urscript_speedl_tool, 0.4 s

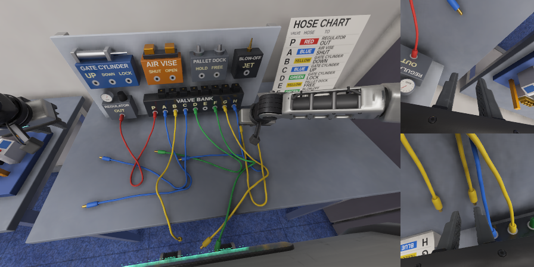R 191 452 404, 2 87 49, -100 0 4, 22. L -427 335 285, -22 87 44, -89 0 -45, 30. Base. Head -7 52. Camera 514, 0 79 62, 100 0 0

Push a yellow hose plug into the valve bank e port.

speedl(in_tool([0.019, 0.013, 0.067, -0.01, 0.01, -0.02]), a=5) # right
rq_move(203) # right
speedl(in_tool([0.000, 0.000, 0.000, 0.00, 0.00, 0.00]), a=5) # left
rq_move(184) # left
set_base([0.000, 0.000, 0.000])
set_head([0.00, 0.00])
